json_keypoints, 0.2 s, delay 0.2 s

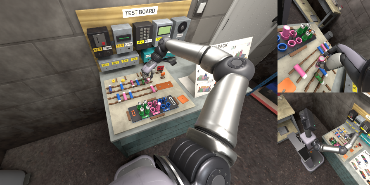R 478 -263 967, -3 -4 -100, -5 100 -3, 5, tips 12 26 105, 13 52 105, 6 36 57, -8 35 51. Base. Head -25 52. Camera 119 -34 1386, 56 -26 -79, -42 -91 0
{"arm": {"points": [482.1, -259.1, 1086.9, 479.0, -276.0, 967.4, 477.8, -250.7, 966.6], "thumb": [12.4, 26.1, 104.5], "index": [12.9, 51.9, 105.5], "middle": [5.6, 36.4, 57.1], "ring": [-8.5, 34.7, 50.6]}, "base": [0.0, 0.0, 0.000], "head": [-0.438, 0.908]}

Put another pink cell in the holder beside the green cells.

{"arm": {"points": [441.7, -231.0, 1115.5, 432.0, -256.8, 998.3, 424.0, -238.5, 996.6], "thumb": [14.4, 33.1, 103.5], "index": [13.8, 45.4, 103.7], "middle": [5.5, 36.4, 57.2], "ring": [-8.5, 34.7, 50.5]}, "base": [-0.2, 0.0, 0.000]}
